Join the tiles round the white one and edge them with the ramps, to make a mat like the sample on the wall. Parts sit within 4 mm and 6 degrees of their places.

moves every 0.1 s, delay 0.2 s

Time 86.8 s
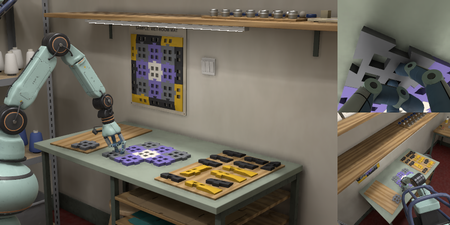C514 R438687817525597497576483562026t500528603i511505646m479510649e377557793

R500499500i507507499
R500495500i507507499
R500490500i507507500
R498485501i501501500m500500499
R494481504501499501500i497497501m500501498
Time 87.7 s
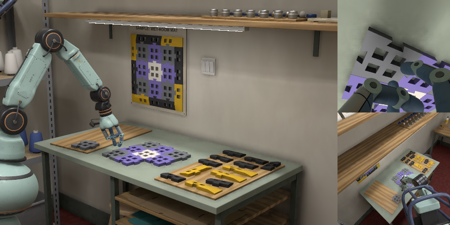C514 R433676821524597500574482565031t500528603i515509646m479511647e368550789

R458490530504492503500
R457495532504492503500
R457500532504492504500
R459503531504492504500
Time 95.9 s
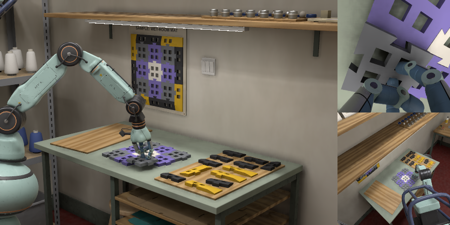C514 R472682779512598513577482561020t500528603i512504648m488505647e397565773

R500507500
R500506500
R500505500
R500504500
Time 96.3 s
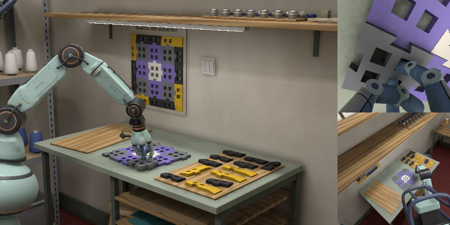C514 R472685778512598513577482561021t500528603i512504648m488505647e398567773

R500504500
hold
hold
hold
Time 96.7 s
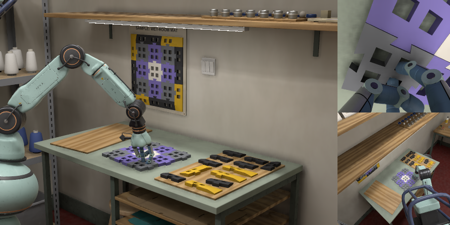C514 R472687778512598513577482561021t500528603i512504648m488505647e399567773

Ri506503500m494503500
Rt500500499i509505500m491505500
Rt500500498i508505499m492505499
Ri507505499m493504499
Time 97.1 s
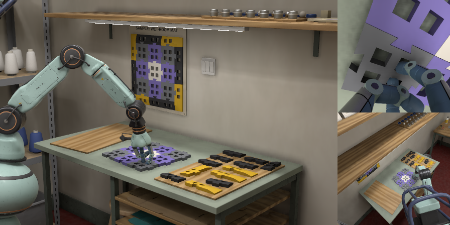C514 R472687778512598513577482561023t500528603i514505648m486506647e399567773

Ri501502500m499502500
Ri498501500m502500500
Rt500500501i497499500m504500502
Rm503499501
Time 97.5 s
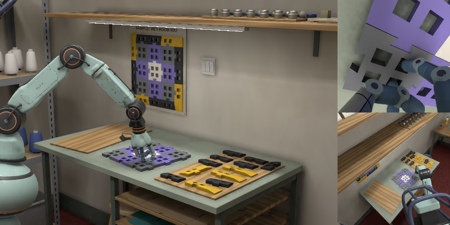C514 R472687778512598513577482561034t500528601i521510647m480510646e399567773

Ri499500500m501500500
Rt500500501
hold
hold
R500496500m499500500
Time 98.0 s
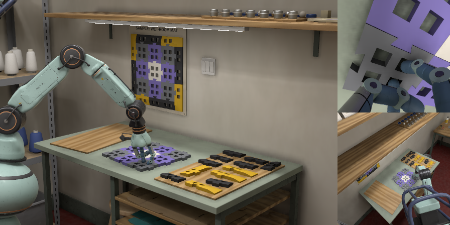C514 R472687778512598513577482561030t500529602i518510647m483510647e399567773

R500491500
R500486500
R498482502500499500500
R495477508500496500500
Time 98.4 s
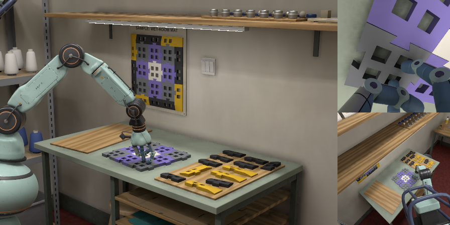C514 R472683778512598513577482561031t500528603i518510647m482510647e397566773

R491474514500494500500
R485473522500492499500
R480474529500490499500
R477478533500490499500
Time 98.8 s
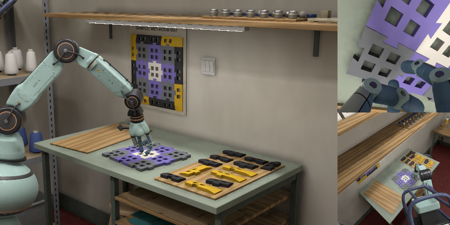C514 R468672785512598514572482567031t500529603i518510647m482510647e389559775

R476484536500490499500
R475492537500490499500
R475498537500490499500
R479503531501492499500
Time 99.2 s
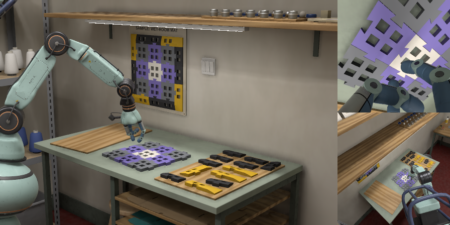C514 R458665800512598515560481578031t500528603i518510647m482510647e379553779

R484507524501494500500
R489509515500495500500
R494509509500496500500
hold
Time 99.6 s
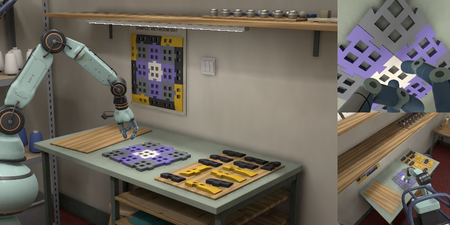C514 R450667811511598517551480583031t500529603i518510647m482510647e376552782

hold
R500500500
hold
hold
B500498500
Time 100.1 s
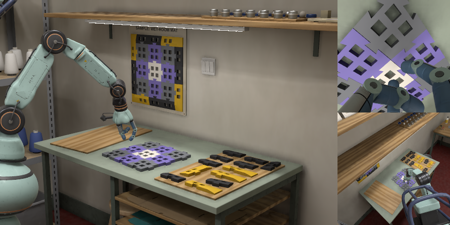C514 R449669812511598517550480584031t500529603i518510647m482510647e377553783

B500496500
B500494500
B500492500
B500489500
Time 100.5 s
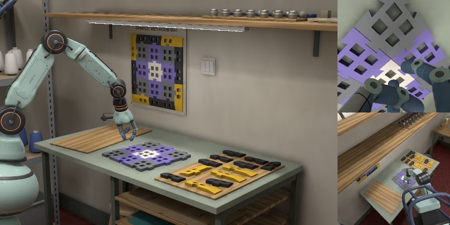C514 R451669811511598517550480584031t500528603i518510647m482510647e378553782

B500486500
B500484500
B500482500
B500479500
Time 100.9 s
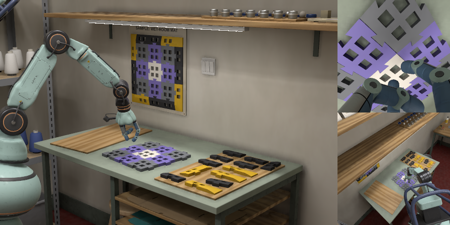C514 R455669807511598517550480584031t500529603i518510647m482510647e382553778

B500477500
B500475500
B500474500
B500472500
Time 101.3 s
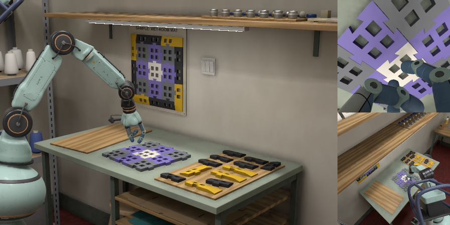C514 R462669801511598517550480584031t500528603i518510647m482510647e389553771

B500470500
B500469501
B500467501
B500465500
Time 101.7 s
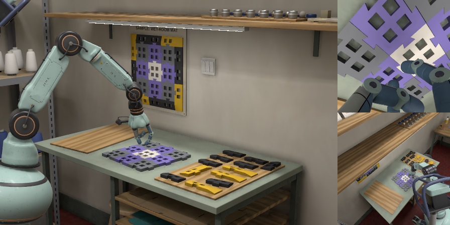C514 R472669792511598517550480584031t500529603i518510647m482510647e399553762

B500464500
B500463500
B499462500
B499462500
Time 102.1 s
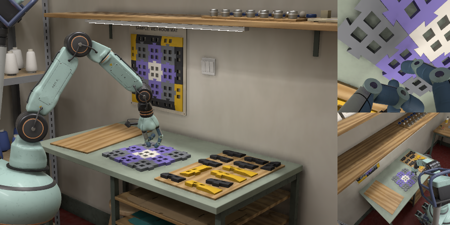C514 R483669781511598517550480584031t500529603i518510647m482510647e410553752

B500462500
B500461500
B500460500
B500460500
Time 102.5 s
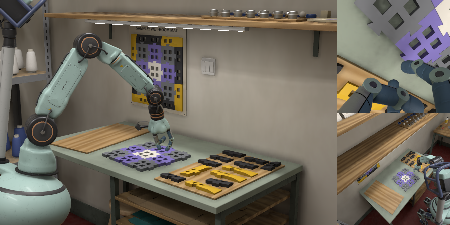C514 R496669770511598517550480584031t500528603i518510647m482510647e423553740

B500461500
B500461500
B500462500
B500462500
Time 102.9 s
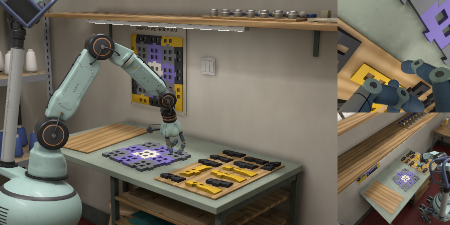C514 R509669758511598517550480584031t500529603i518510647m482510647e436553728

B500463501
B500463501
B500464500
B500465500
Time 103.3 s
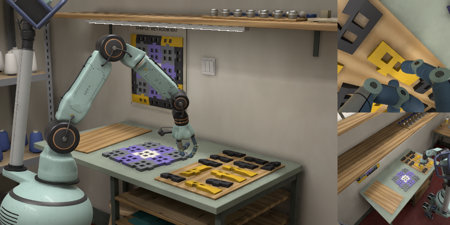C514 R521669747511598517550480584031t500528603i518510647m482510647e448553717

B500467500
B500468500
B500470500
B500472500
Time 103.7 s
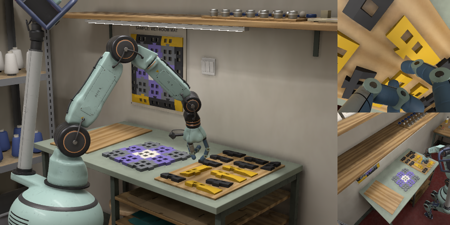C514 R532669737511598517550480584031t500529603i518510647m482510647e459553707

B500473500
B500475500
B500477500
B500480500
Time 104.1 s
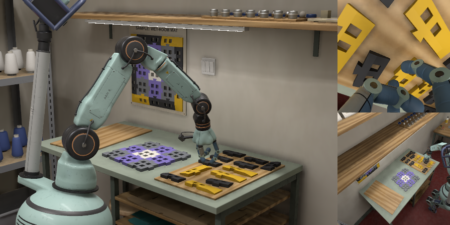C514 R541669728511598517550480584031t500528603i518510647m482510647e468553699

B500482500
B500484500
B500486500
B500489500
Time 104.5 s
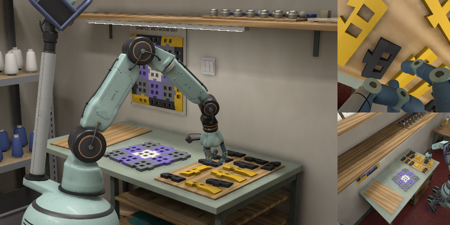C514 R547669723511598517550480584031t500529603i518510647m482510647e474553693

B500491500
B500494500
B500496500
hold
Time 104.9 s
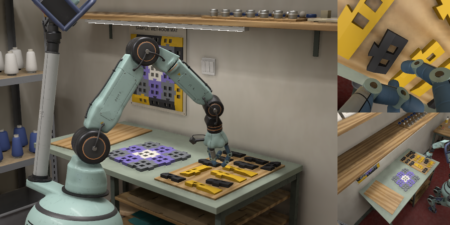C514 R550669720511598517550480584031t500529603i518510647m482510647e477553691

hold
hold
hold
hold
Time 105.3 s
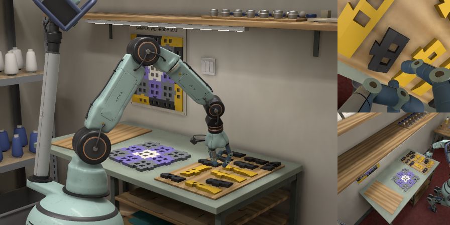C514 R550669720511598517550480584031t500528603i518510647m482510647e477553690

hold
R500504499
R500508499
R500512498
R500514498
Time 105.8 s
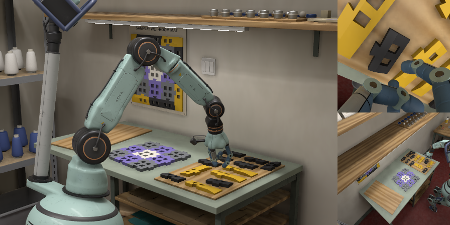C514 R550670720511598517550480584031t500529603i518510647m482510647e478553690

R501513498
R501510498501500500500
R500505499
hold
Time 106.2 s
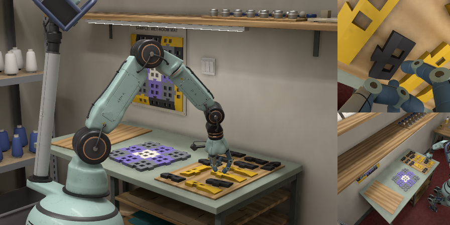C514 R550676719510598518550479584031t500528603i518510647m482510647e481555691

hold
R500506499500501500500
R501512498499502500500
R501512498
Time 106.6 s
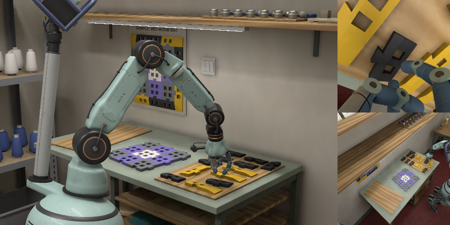C514 R550677719511598518550479584031t500529603i518510647m482510647e482556691

R500510499500501500500
R500510499
R500511500
R500510500
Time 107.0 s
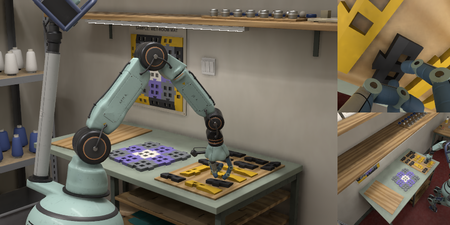C514 R551682718511598517552480583031t500529603i518510647m482510647e484558692

R500507500
hold
hold
hold
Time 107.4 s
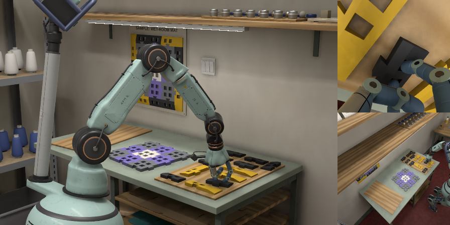C514 R551685718511598517552480583031t500528603i518510647m482510647e486559693

Ri493497500m506497500
hold
hold
R500501500i496498499m505498499
R500501500i494497498m507497498
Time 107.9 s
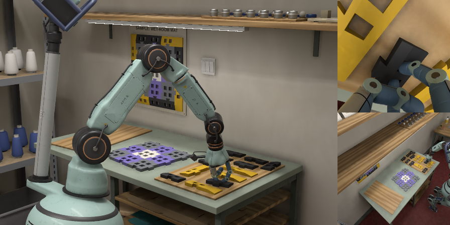C514 R551685718511598517552480583025t500529603i514508648m485508647e486559693

Ri492496497m510496497
Ri490496496m511496497
Ri488497495m513497496
Ri486498494m514499494
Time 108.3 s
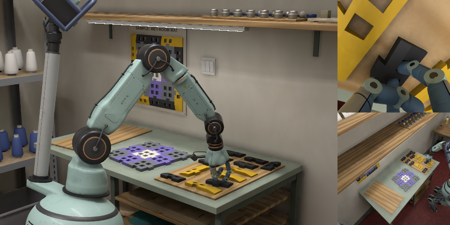C514 R551685718511598517552479583023t500528603i514506647m487506648e486559693

hold
hold
hold
R500496500
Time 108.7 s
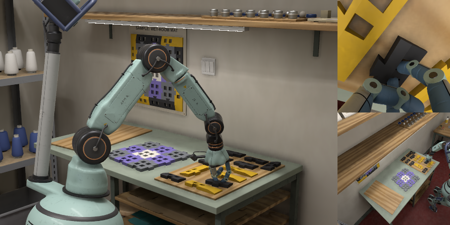C514 R551685718511598517552479583022t500528603i514505647m488505647e486559693

R499490500
R497485502500499500500
R494483503500497499500
R488485506500490500500
